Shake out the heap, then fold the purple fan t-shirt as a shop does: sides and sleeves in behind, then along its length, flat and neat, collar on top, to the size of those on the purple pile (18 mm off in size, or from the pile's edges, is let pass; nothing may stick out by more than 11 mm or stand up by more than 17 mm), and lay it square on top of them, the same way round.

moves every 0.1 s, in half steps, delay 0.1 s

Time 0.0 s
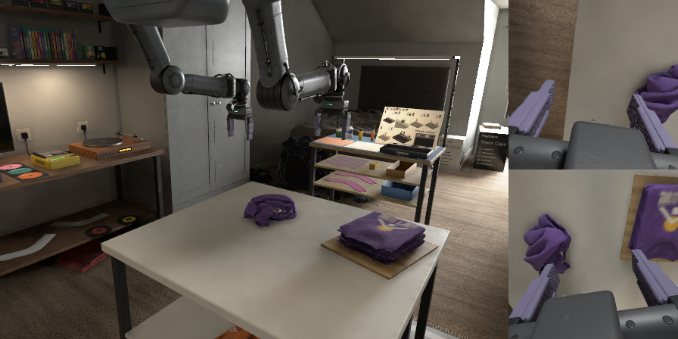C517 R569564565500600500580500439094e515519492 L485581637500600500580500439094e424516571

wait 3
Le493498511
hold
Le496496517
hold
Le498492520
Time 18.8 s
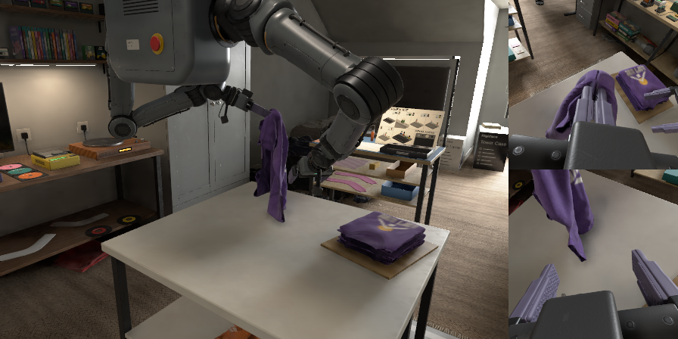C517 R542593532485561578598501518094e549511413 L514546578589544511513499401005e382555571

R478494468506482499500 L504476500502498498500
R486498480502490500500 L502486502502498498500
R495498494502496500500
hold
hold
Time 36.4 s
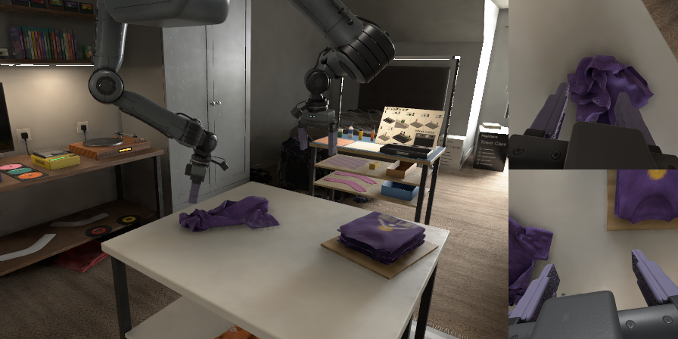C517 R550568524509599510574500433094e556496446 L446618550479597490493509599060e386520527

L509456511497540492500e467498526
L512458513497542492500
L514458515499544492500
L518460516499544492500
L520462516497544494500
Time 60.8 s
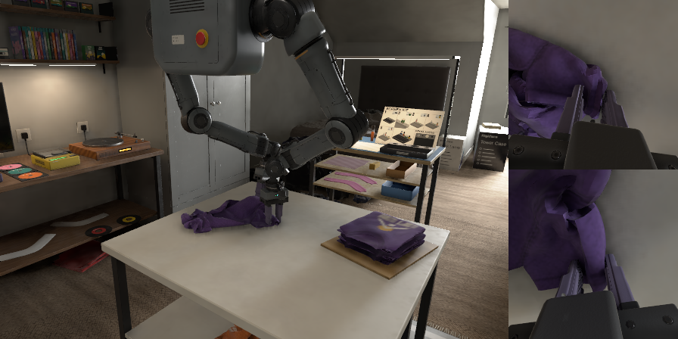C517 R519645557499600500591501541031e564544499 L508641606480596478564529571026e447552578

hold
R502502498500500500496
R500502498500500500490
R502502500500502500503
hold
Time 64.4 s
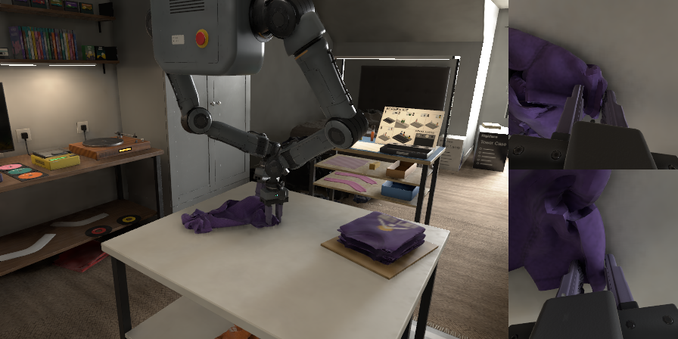C517 R519645557500600500592500540030e564544499 L508641606480596478564529571026e447552578

hold
hold
R500502500500500500500
R500502500500500500490 L500500500500500500492
hold
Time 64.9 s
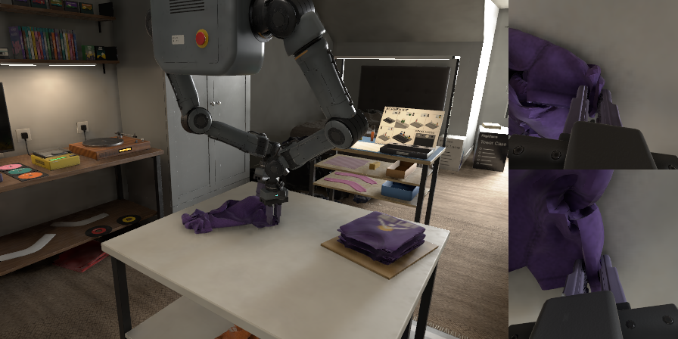C517 R519645557500600500592500540013e564544499 L508641606480596478564529571009e447552578

L500500500500500500503
R502502500
R502502500500500500495 L500500500500500500495
R502502500500500500495
L500500500500500500495
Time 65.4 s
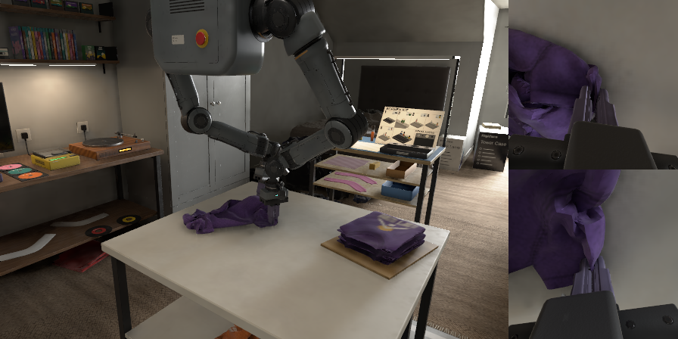C517 R519645557499600500592501540004e564544499 L508641606480596478564529571009e447552578

L500500500500500500495
hold
R502502500500500498490
hold
hold
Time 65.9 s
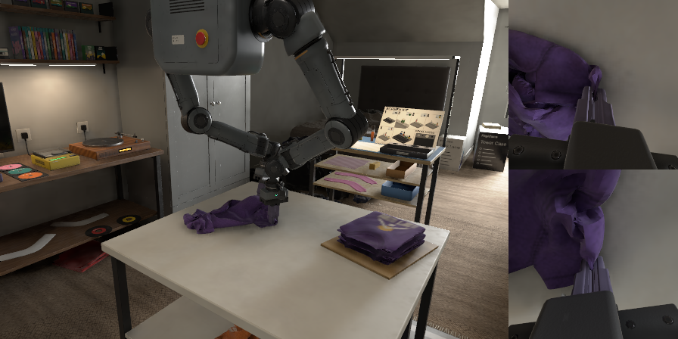C517 R519645557500600500591500540004e564544499 L508641606480596478564529571004e447552578

L500500500500500500490
hold
hold
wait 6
R502492500 L498490502502500498500
R502478500e510494497 L498478502506500495500
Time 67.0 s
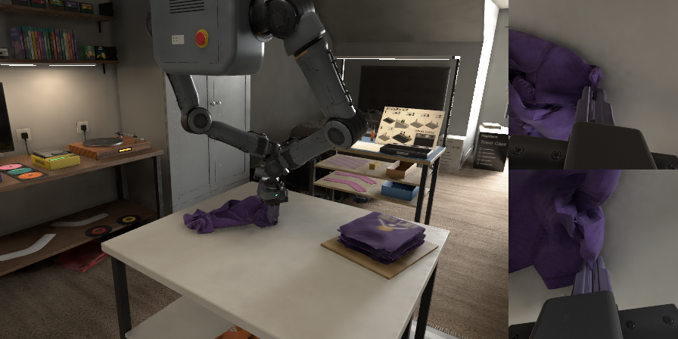C517 R519645557500600500591500540004e564544500 L508641606480596478564529571004e447552578

R500468498 L496468498507500493500
R500462500500500500500 L496462498509500493500
R500460500 L494462499509500493500
R500460500 L496462498509500493500
R500466500 L498466498507500493500
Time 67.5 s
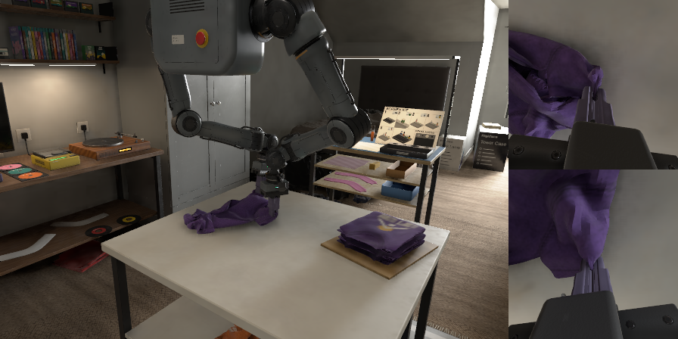C517 R519636557500600500592500540004e565543498 L507632606486598485566520572004e437555575

R500474500 L496474498505500493500
R500486500 L498486500
R500496500 L500496500
hold
hold
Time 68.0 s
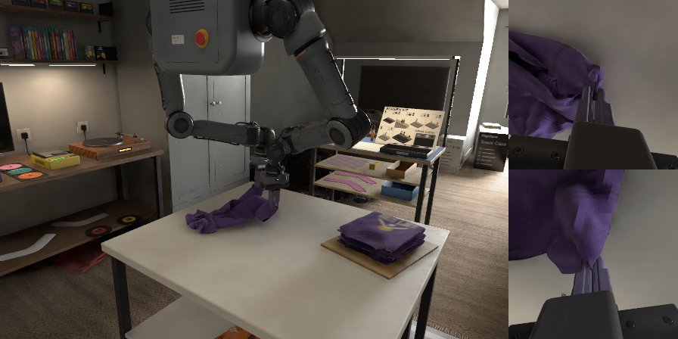C517 R519630557500600500591500540004e565544497 L506627606491599489567514573004e432555574

hold
hold
R504492502502498498500 L498494500502512498500
R506484503502496498500 L494486501502526498500
R509482505502494498500 L492482501502532496500
R511482505502494496500 L494482503500534496500
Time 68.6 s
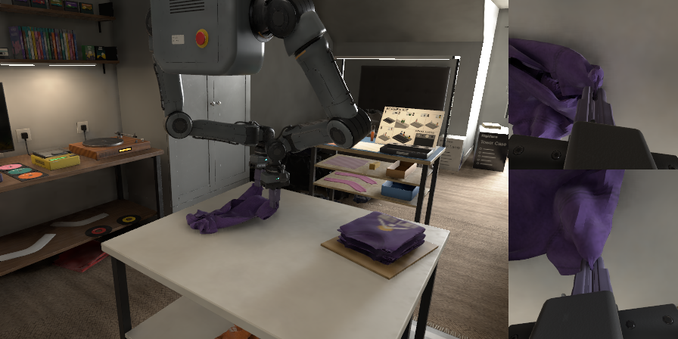C517 R520628557501600501591499542004e565543497 L505625606491599491574513566004e430555575

R510480503502494496500 L492484501500536496500
R510480503502492496500 L492482501502538496500
R512480503504492496500 L492480501502540496500
R513478505504494496500 L492480501501540494500
R513476505501494494500 L492480501501540494500
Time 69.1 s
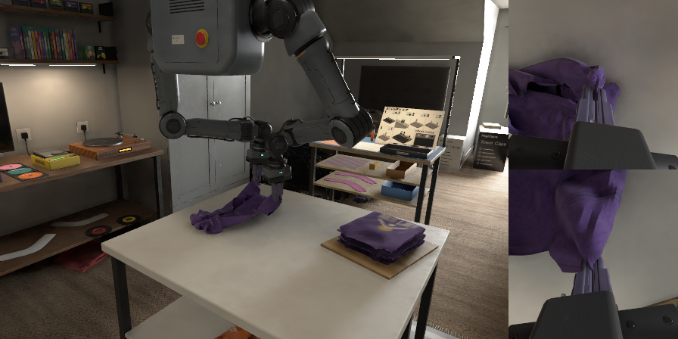C517 R522623558504600503588495547004e567542497 L503620606492600495593509537004e424556575

R511476505501492494500e506498513 L490480501502542496500
R513478507504492496500e514492515 L490478503502544496500
R517476504504492496500e518490514 L494478501499544494500
R515474504501492494500e523488524 L492478501499546494500
R513474505501492494500e533474539 L490478503502548496500
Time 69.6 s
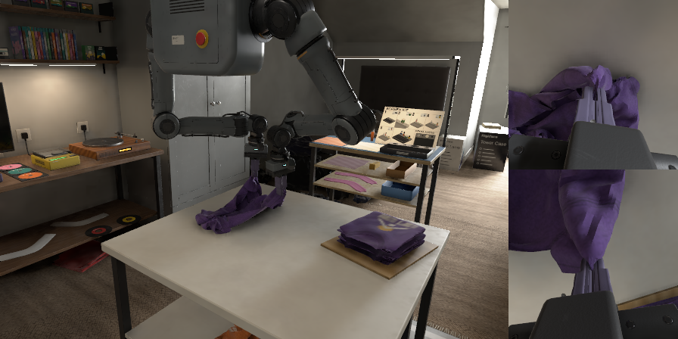C517 R526616559508599507584489553004e570541499 L501614607497600499600503497004e419556574

R513474507504492496500e546460549 L489478505504548496500
R517474506504490496500e548456551 L490478503506546497500
R517476504501490494500e540458548 L490478501508548499500e484500498
R515474504503492494500e533460543 L489478505508548499500
R517474504504492496500e530462533 L489478505508548499500
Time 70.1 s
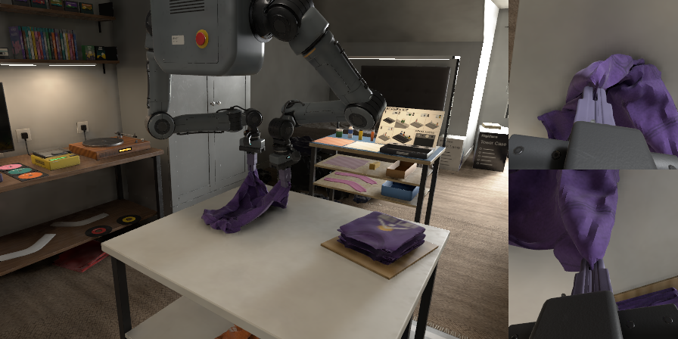C517 R530609561513599510579483560004e580531511 L498608607500600504588501453004e414555572

R519474504504492496500e525464527 L488478503508548499500
R517474506505492493500e521468524 L488478503508548499500
R515474506505492493500e519468522 L489478505508548499500
R517474504506492495500e520466518 L491478505510548499500
R519474506506492495500e520466516 L490478503510548499500
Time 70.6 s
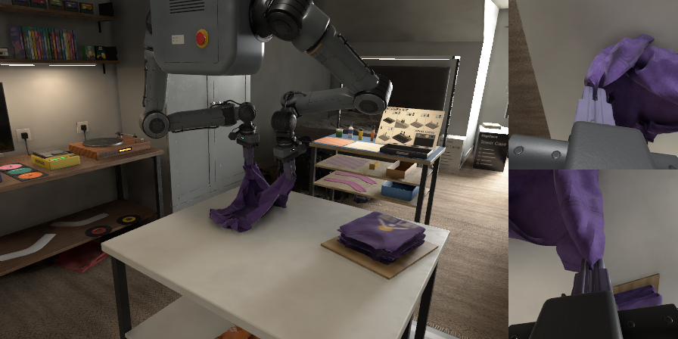C517 R535601562517597516573477564004e587521519 L495601609505599511558506419004e409554571

R517476506505494493500e518470520 L490478503508548501500
R517476504505494493500e514468520 L488478503508546501500
R517474504504492496500e516466516 L491478505510544501500
R517476506504492496500e515470510 L491478507512544503500
R517478506505492493500e513474509 L491476505514542502500
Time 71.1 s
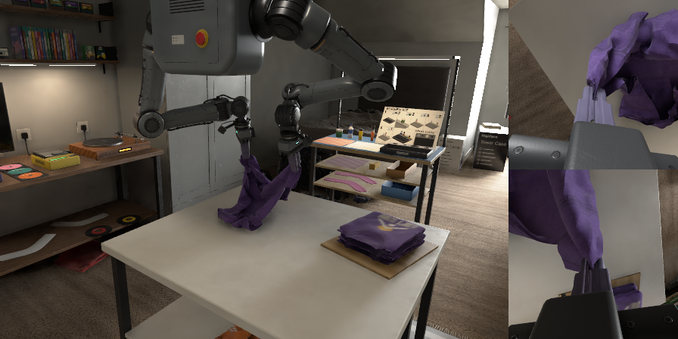C517 R539594563520595522567470568004e592512523 L492595610511598516517514402003e405554570

R515478504505494493500e511474509 L489478505516540502500
R515478504506494495500e513472505 L489478505516538502500
R517478504504494496500e513474505 L491478507516538502500
R516480502504494496500e512474503 L493480505517536504500
R515482504504494496500e512472503 L491480505517534504500
